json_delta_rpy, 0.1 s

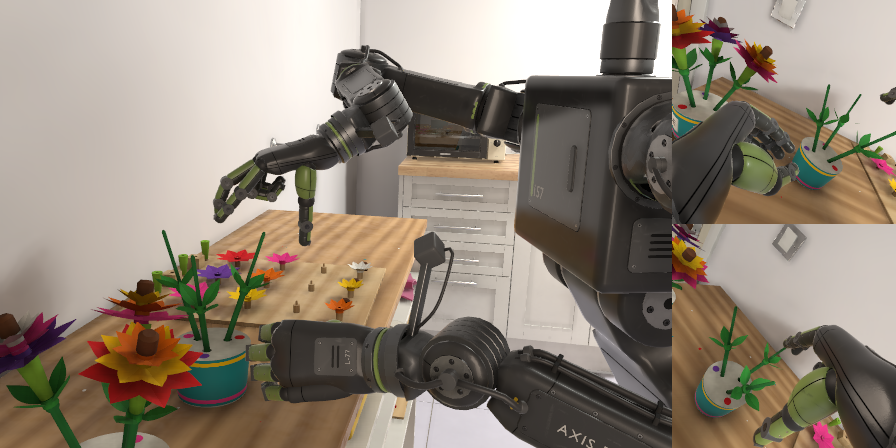R 476 -33 221, 32 4 -95, 93 15 33, 96, tips 15 -12 123, 24 106 124, 6 106 125, -10 40 66, -22 39 60. L 448 141 130, 30 -87 -40, -95 -25 -16, 11, tips 15 -34 124, 21 -60 125, 4 -60 125, -12 -60 122, -28 -62 109. Base. Camera 442 786 419, -7 -97 -23, -100 7 1

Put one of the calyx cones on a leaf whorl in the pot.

{"right": {"position": {"x": 2.2, "y": -3.4, "z": 2.4}, "rotation": {"roll": -0.1, "pitch": 0.3, "yaw": -0.2}, "grip": 0.86, "thumb": {"thumb_x": 0.0, "thumb_y": 5.7, "thumb_z": 0.4}, "index": {"index_x": -0.1, "index_y": -6.0, "index_z": 0.5}, "middle": {"middle_x": -0.1, "middle_y": -6.3, "middle_z": 0.1}}, "left": {"grip": 0.11}}
